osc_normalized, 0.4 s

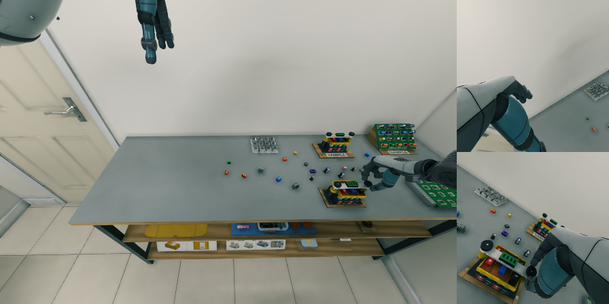R 554 -564 116, 1 0 -100, 100 0 1, 13, tips 20 35 153, 24 82 155, 9 55 93. L 655 159 553, 0 0 -100, -100 0 0, 119, tips 21 14 152, 30 -130 154, 6 -130 154. Base. Camera 186 -1 648, 72 -1 -70, -2 -100 0

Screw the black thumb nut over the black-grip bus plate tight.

[0.000, 0.000, 0.000, 0.000, 0.000, 0.000, 0.92, -0.122, 0.059, 0.000, 0.117, -0.058, 0.001, 0.000, 0.000, 0.000, 0.000, 0.000, 0.000, 0.000, 0.000, 0.000, -1.00, 0.000, 0.000, 0.000, 0.000, 0.000, 0.000, 0.000, 0.000, 0.000, 0.000, 0.000, 0.000]
